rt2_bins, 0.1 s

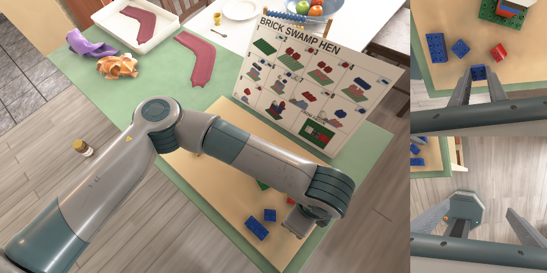R 450 -142 1127, 0 0 -100, 0 -100 0, 128. L 623 120 870, 0 0 -100, 97 23 0, 31. Camera 444 119 1532, 17 47 -86, 81 -56 -15

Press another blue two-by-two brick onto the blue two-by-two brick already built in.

0 128 128 128 128 128 128 0 131 139 140 128 128 121 214
